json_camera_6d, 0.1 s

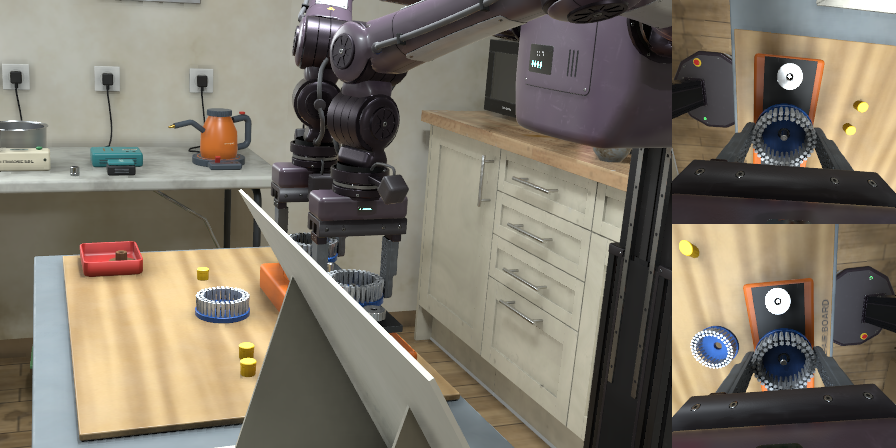R -36 34 1216, -5 97 25, 95 -3 32, 75. L 21 79 1052, -5 97 25, -95 3 -32, 75. Base. Camera 435, 5 -97 -25
{"right": {"position": [-0.036, 0.034, 1.216], "rotation": [-0.321, -0.252, 0.913, 0.946, -0.034, 0.323], "gripper": 0.075}, "left": {"position": [0.021, 0.079, 1.052], "rotation": [0.321, 0.251, -0.913, -0.946, 0.033, -0.324], "gripper": 0.075}, "base": [0.000, 0.000, 0.000]}

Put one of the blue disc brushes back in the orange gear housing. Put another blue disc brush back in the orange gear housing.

{"right": {"position": [-0.035, 0.035, 1.216], "rotation": [-0.312, -0.252, 0.916, 0.949, -0.033, 0.315], "gripper": 0.092}, "left": {"position": [0.021, 0.081, 1.052], "rotation": [0.322, 0.250, -0.913, -0.946, 0.035, -0.324], "gripper": 0.092}, "base": [0.000, 0.000, 0.000]}
